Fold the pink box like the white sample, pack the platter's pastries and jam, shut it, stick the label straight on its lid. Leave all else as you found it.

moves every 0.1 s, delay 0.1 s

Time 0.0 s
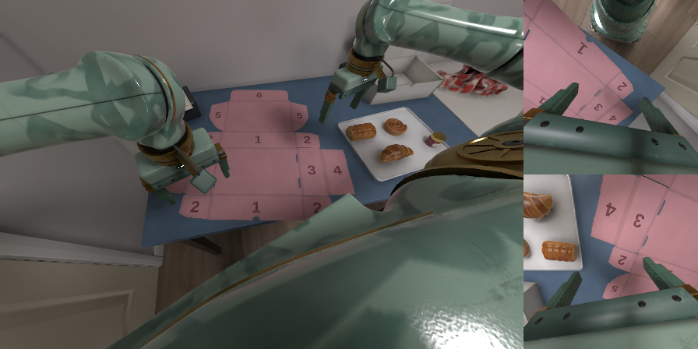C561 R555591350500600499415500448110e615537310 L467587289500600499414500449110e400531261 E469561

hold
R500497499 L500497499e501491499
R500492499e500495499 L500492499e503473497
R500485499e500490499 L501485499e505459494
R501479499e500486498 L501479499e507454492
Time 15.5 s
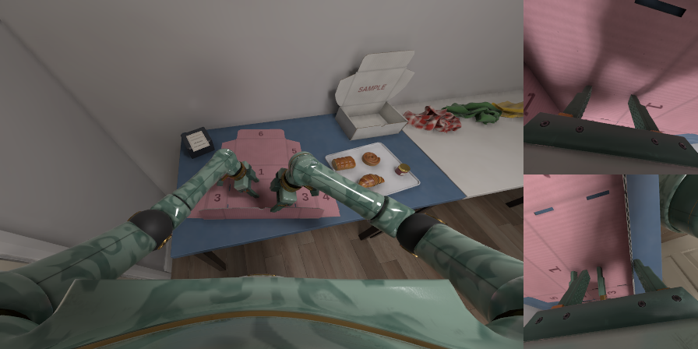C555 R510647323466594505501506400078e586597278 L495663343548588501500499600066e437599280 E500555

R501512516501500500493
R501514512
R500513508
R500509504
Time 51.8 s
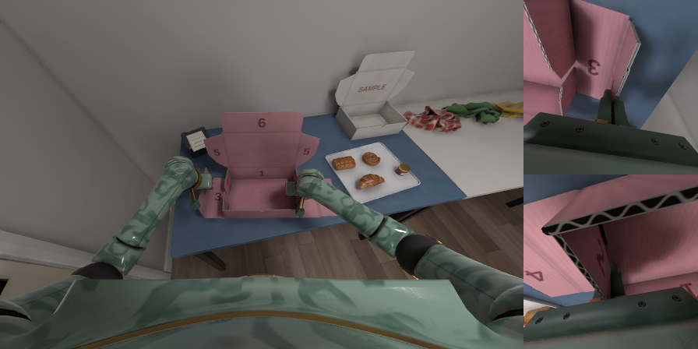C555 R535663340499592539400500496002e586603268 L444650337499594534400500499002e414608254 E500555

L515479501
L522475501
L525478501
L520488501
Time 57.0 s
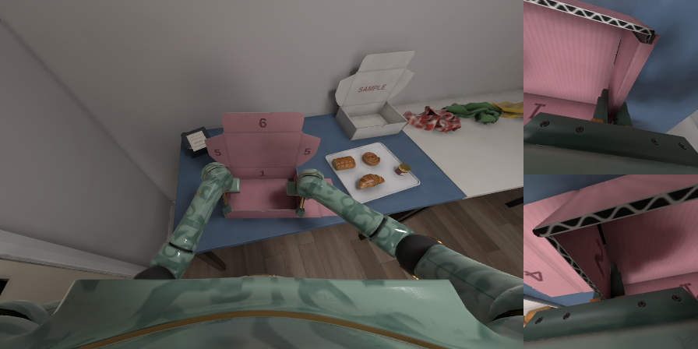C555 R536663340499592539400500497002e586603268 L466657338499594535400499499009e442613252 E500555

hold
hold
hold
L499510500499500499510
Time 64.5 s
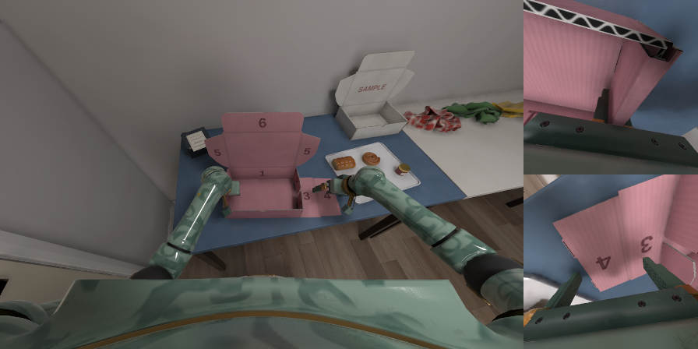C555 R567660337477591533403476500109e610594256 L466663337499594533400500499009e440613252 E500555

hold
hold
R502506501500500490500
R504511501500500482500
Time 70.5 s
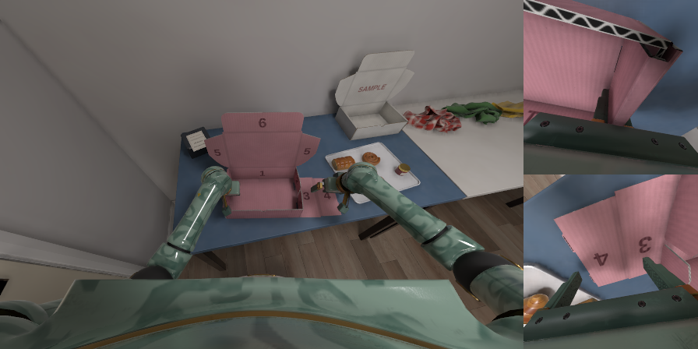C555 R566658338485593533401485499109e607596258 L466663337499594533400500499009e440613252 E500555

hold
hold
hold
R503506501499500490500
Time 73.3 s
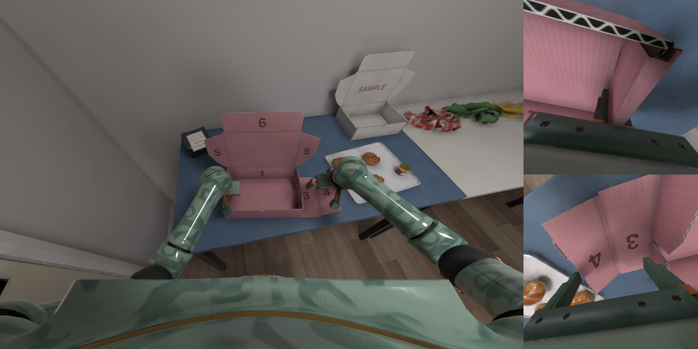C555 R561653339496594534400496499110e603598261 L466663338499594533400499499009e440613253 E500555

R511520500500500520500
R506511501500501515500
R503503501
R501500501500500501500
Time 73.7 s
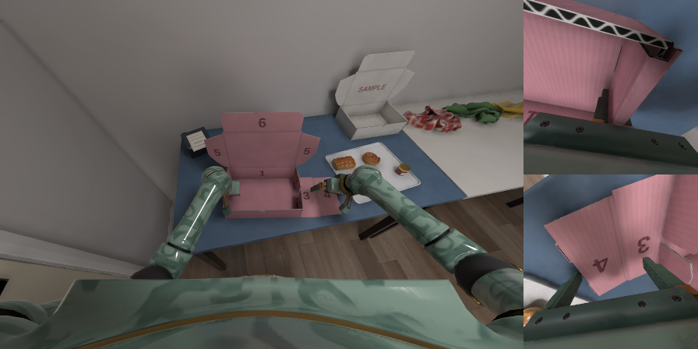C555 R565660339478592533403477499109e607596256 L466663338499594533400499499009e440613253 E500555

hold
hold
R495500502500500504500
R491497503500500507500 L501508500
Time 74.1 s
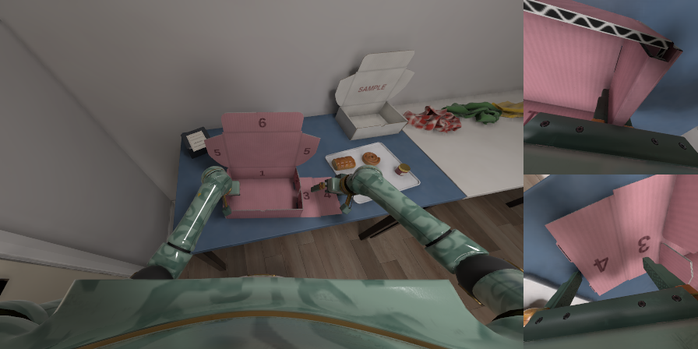C555 R565659338477591534403476499109e607596256 L466663338499594533400499499009e440613253 E500555

R491487502500500506500
R491477501500500502494 L501507500
R486476501500499497500
R483480501500499493483
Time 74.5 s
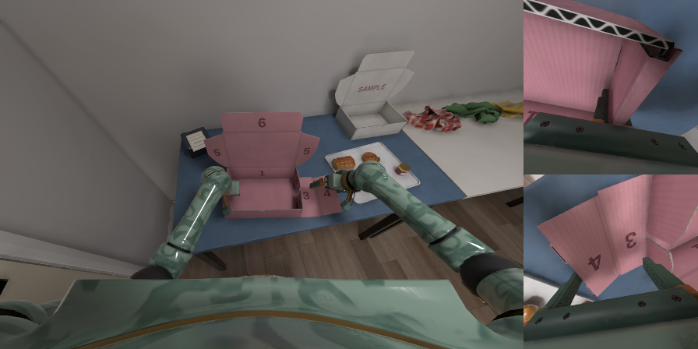C555 R562653339473590534404471499105e608595256 L466663337499594533400499499009e440613253 E500555

R482486501500500490500
R485491501500500487469
R492502501500500485500
R500511500500500484500
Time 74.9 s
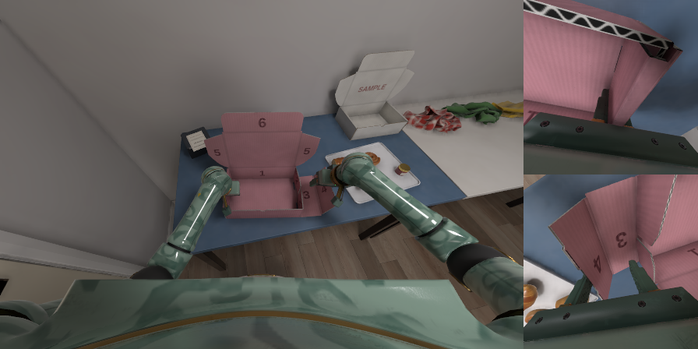C555 R556647339488593534401488499062e605595261 L466663337499594533400499499009e440613252 E500555

R502509500500500489500
hold
hold
R499501500500500500460
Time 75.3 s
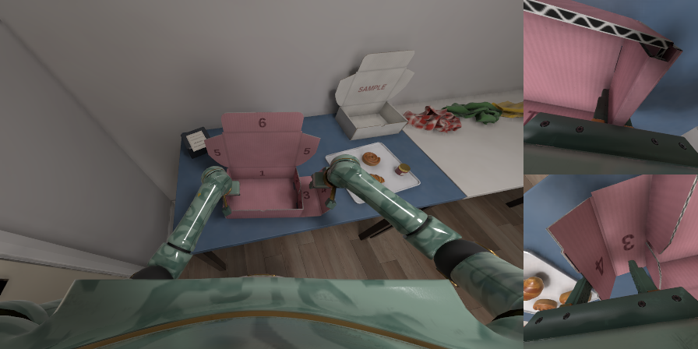C555 R557650339500594534400500499062e601597264 L466663337499594533400499499009e440613252 E500555

R499501501500500500460
R499501501500500500460
R499501501500500500478
hold
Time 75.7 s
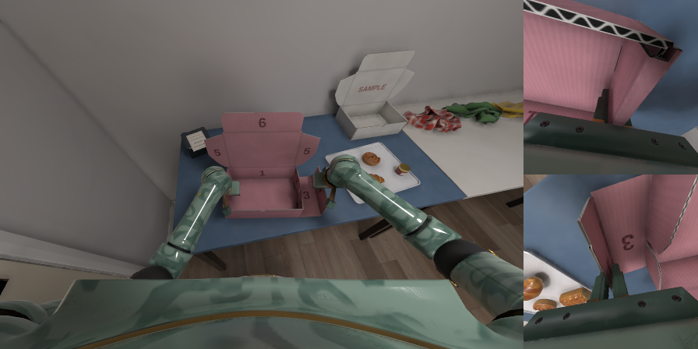C555 R557650339500594534400501498002e601597264 L466663337499594533400499499009e440613253 E500555

hold
R498499500
R492489500
R485478500
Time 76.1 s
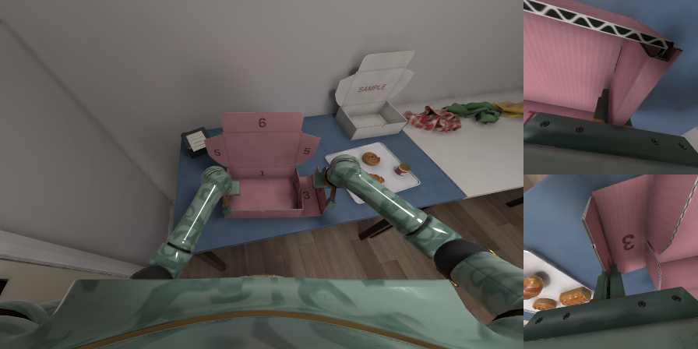C555 R557650339500594534400501498002e601597264 L466663337499594533400499499009e440613252 E500555

R478475501
R474478501500501503500e491499512
R480488501
R488498501
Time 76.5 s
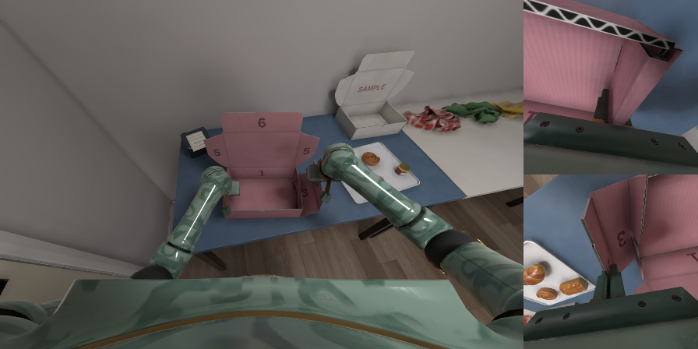C555 R550639339503594533400504499002e598597269 L466663338499594533400499499009e440613253 E500555

hold
hold
R483499501
R473494501
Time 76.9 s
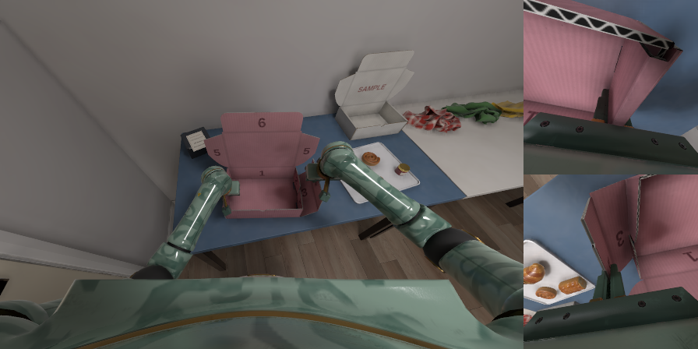C555 R550638339503594533400504499002e597596270 L466663338499594533400499499009e440613253 E500555

R469495501
R473498501500500507537
R492490501500500515500
R516478502501500523539
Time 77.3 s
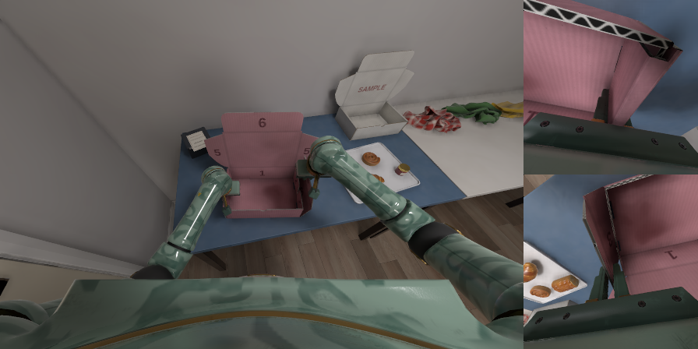C555 R540634338499595533400500498026e592597273 L466663338499594533400500499009e440613253 E500555

R534473500501500530500
R541483500500500534500e546487458
R547500502500500534500e534492455
R552515502500500530500e520498460
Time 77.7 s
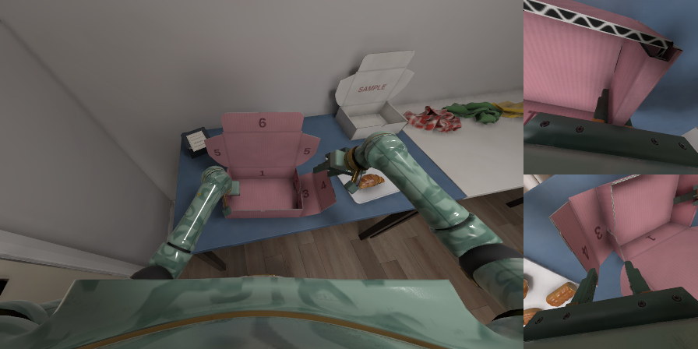C555 R554626339459585533410457499049e609592261 L466663337499594533400499499009e440613253 E500555

R551528502501501522500
R541535501501501514500
R517536500500500509500
R494532500500500507506
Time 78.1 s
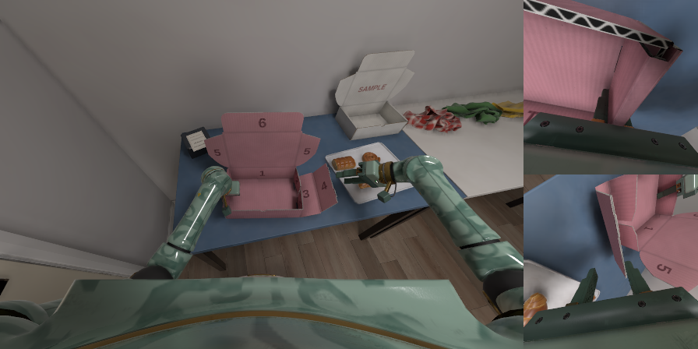C555 R574638339436569534426433500049e613593249 L466663337499594533400499499009e440613252 E500555

R472524500500500508500
R458515500500500510500
R454504500499500511500
R455495500499500510512
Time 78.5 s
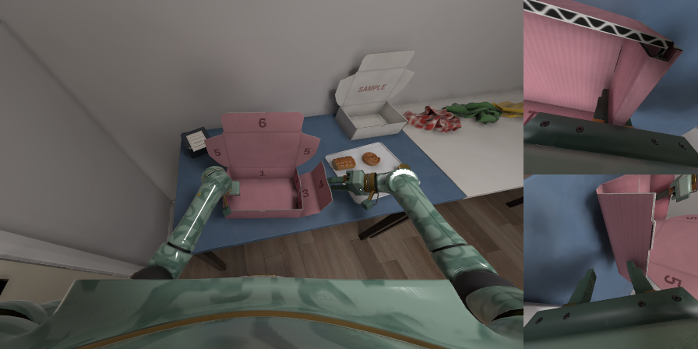C555 R561646339427560534436423500055e605600250 L466663337499594533400499499009e440613252 E500555

R458491501500500506500e483510500
R460490501500500502506e485509500
R464489501
R468489500500499500503
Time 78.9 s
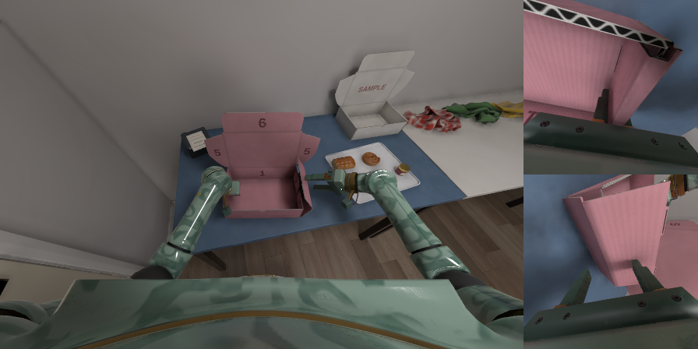C555 R544642339423554533442418500073e598604250 L466663337499594533400499499009e440613253 E500555

R473492500
R476497500500500498492
R483504501500500486500
R490509500500499472488e496497514
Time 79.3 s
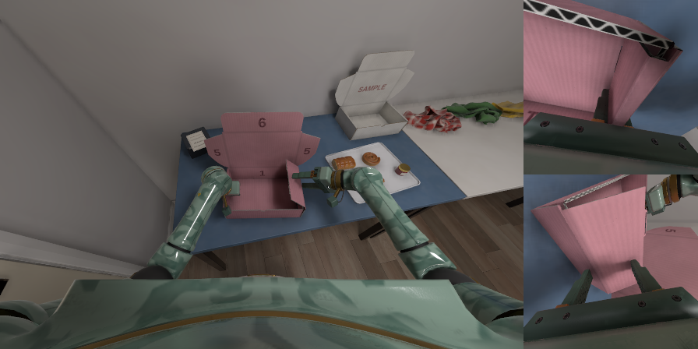C555 R532640338425557533439420500068e595606251 L466663337499594533400499499009e440613253 E500555

R494512500500499463500e490498521
R494513500500500460492e481500525
R498515501500501462500
R499516501500500468492
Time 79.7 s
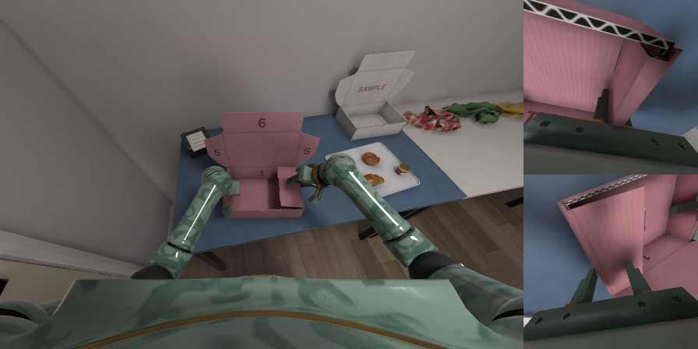C555 R531644338466588534407464499051e591605259 L466663337499594533400499499009e440613253 E500555

R502517501500500476500
R502518501499500483492
R503519501499499489500
R502521500499499493500
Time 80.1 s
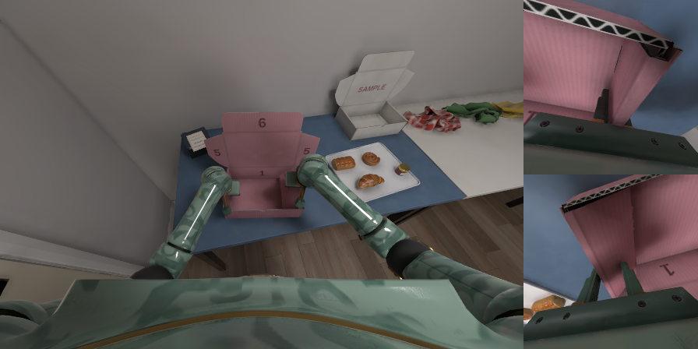C555 R532650339497594534400497499037e581606266 L466663338499594533400499499009e440613253 E500555

R502524499499500488500
R501524499499500483500
R499517499499500487500
R497511499499500495490
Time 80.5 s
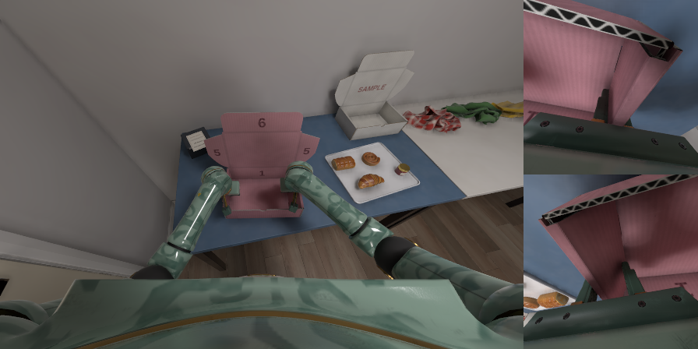C555 R534657339514593535401516499040e575606268 L466663338499594533400499498009e440613253 E500555

R498508499499500499490
R501506499499500501490
R502506499499500505490
R504505499499501509490
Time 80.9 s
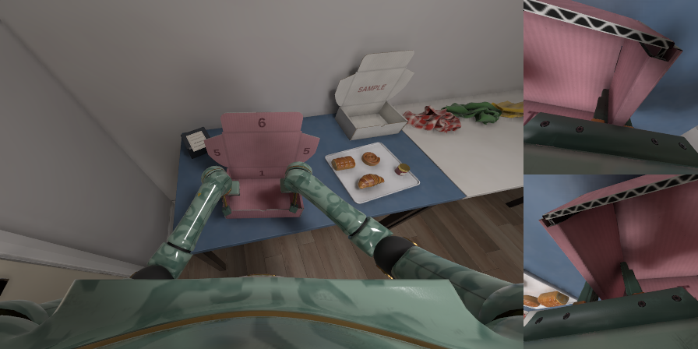C555 R534657339513593534401514498033e575606268 L466663338499594533400499499009e440613253 E500555

R505505499499501511490
R507504500500501511490
R507504500500501506490
R506504500500501501490
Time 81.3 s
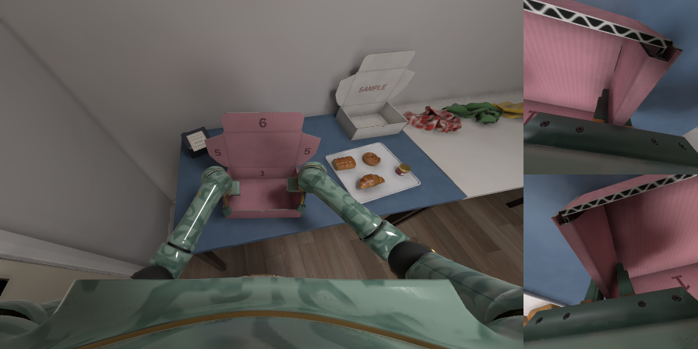C555 R535658339495594534400496499019e582606265 L467663338499594533400500499009e440613253 E500555

R505504500499500498491
R505504500499500498491
R504504500499500498492
R504504500499501498492
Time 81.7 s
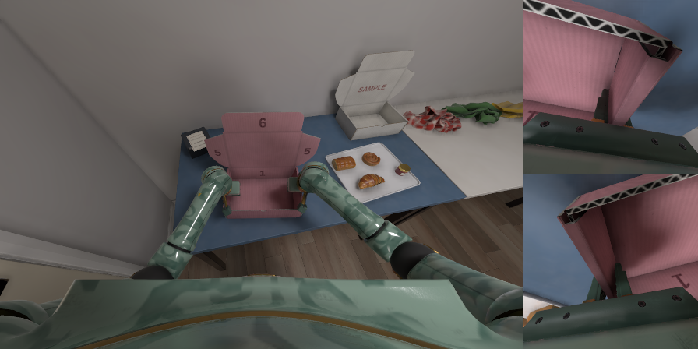C555 R535658339495594534400495498015e584606264 L466663338499594533400500499009e440613253 E500555

hold
R503504500499500497513
R499505500499500491500
R494505500499501485500
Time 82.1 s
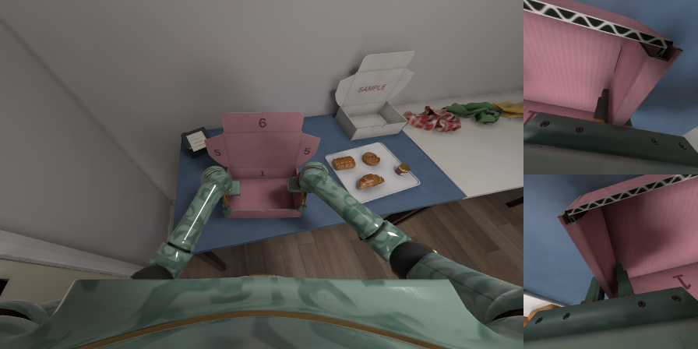C555 R536658339498594534400498498028e583606264 L466663337499594533400500499009e440613253 E500555

R494506500500501485500
R497509500500500489471
R497508499499500494500
R497507498499500499500
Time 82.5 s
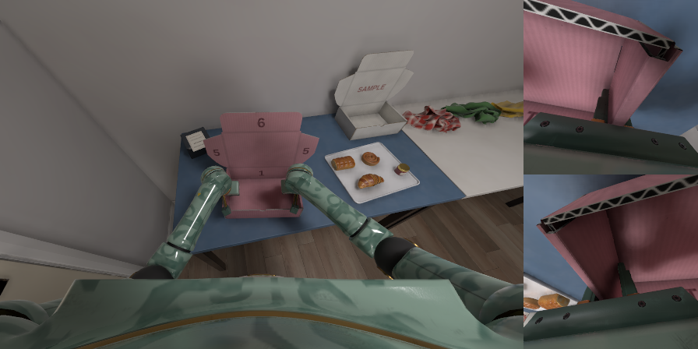C555 R535660339514593535401516499025e575606268 L465663338498594533400499498009e439613253 E500555

R497507499499501504500e506499500
R497507499499501508500
R500506499499501510500
R502505499499502509500
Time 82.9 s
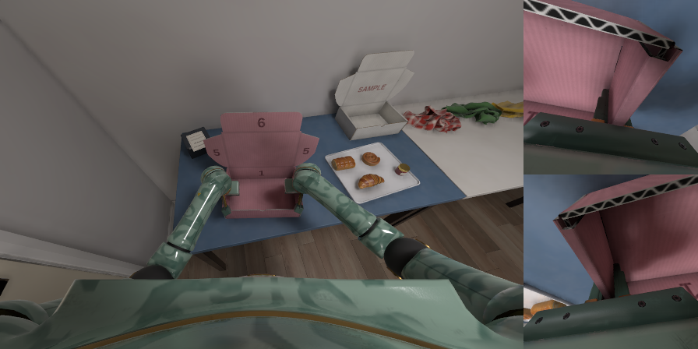C555 R535660339502594534400503497010e580605267 L465663338498594533400499499009e440613253 E500555

R503505499500502504500
hold
hold
hold
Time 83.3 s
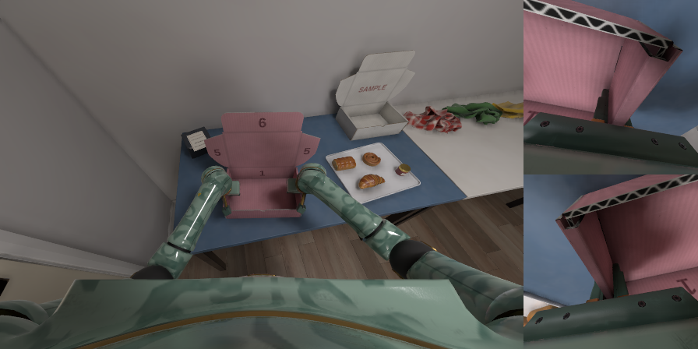C555 R536660339498594534400499498009e583605265 L466663338499594533400499499009e440613253 E500555

R501505499500501501510
R500507499500501499505
R500513500
R500516501500500499500
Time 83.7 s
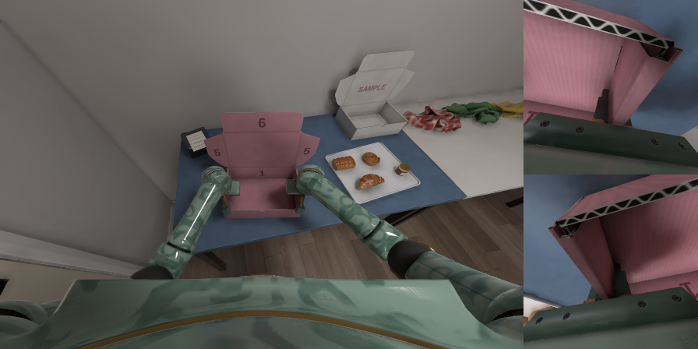C555 R535662338500594534400501499014e582606265 L466663337499594533400499499009e440613253 E500555

R501515500499500494500
R501513500500500489486
R499513501501501497500
R499513501501502505500
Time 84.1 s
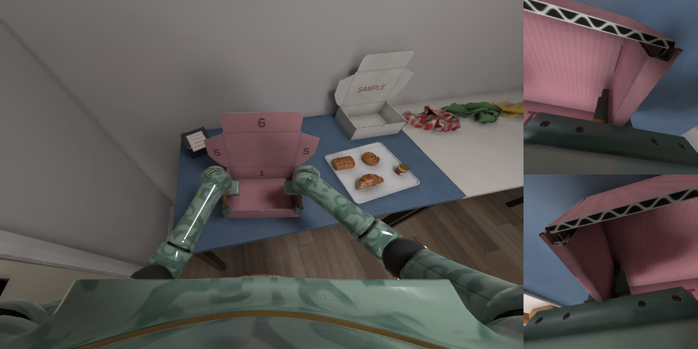C555 R535663339504594533400505497013e579606267 L465663338498594533400499499009e440613253 E500555

R500513501501501504500
R500513501501501499505
R500513501501501492500
R500512501502501489494
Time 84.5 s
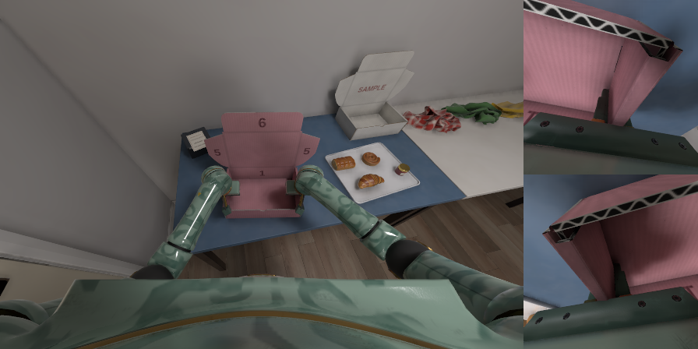C555 R536663339501595532400502498014e581606266 L466663338499594533400499499009e440613253 E500555

R498511502502501497486
R498513501502502505500
R499513501502501504500
hold
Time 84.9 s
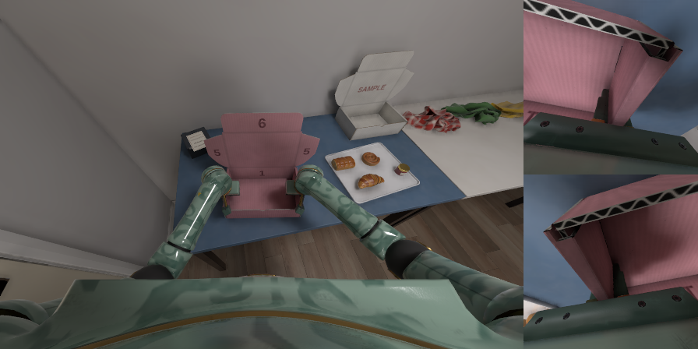C555 R536663339499595533400500498009e581606266 L466663338499594533400499499009e440613254 E500555

hold
hold
hold
R500510501501501500519 L502505500501499500519
R500507501 L502502500
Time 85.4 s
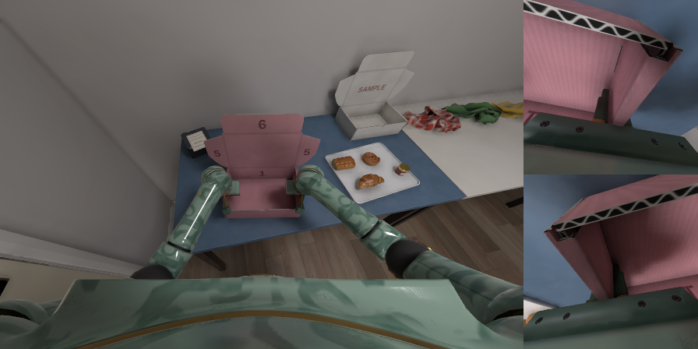C555 R536663339500595533400501498009e581606266 L466663338499594533400499499009e440613253 E500555

R500502501 L502497500
R500494502502501500500e504498500 L501491500
R500479502e505497502 L500477500
R500463501e504496503 L499463499501500500503
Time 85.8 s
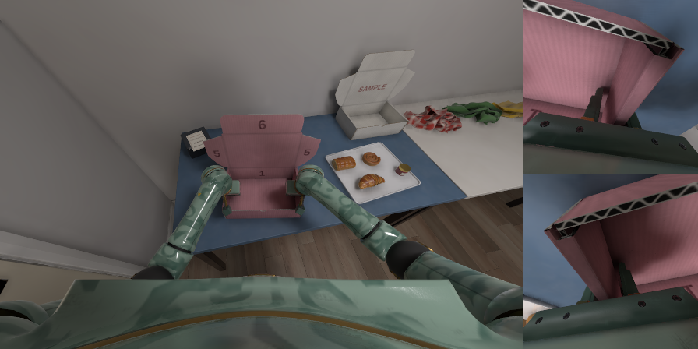C555 R536662338500595533400500498028e582606265 L467661337499594533400499498028e441613252 E500555

R501451499e503496504 L499455499
R505446497500501500500e504496505 L498453499500500500503
R521455491500503500500 L489456498
R539469483499507500509 L478462496500500500504
